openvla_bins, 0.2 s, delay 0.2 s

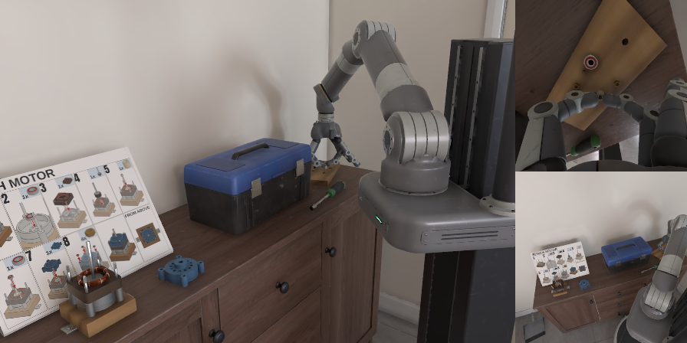R 260 -23 1696, 4 95 31, 97 -11 21, 5, tips 0 -16 158, 30 116 165, 0 12 159, -30 116 165. Base. Camera 555, -3 -95 -31

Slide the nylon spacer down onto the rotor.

128 113 123 128 128 128 0 128 128 128 128 124 130 128 127 127 128 124 131 128 128 128
